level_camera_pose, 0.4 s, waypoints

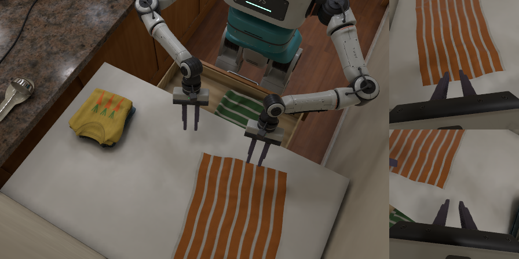R -21 1227 611, -3 91 -41, -100 0 7, 30. L 220 1242 473, -14 90 -41, -95 -1 31, 32. Base. Camera 2121, 0 90 44, 100 0 0
R495807403497591459400500507030 L555810368486590459405499531032 B500500500

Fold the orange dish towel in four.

R512817380493589455401500515030 L582819362495597475402500521032
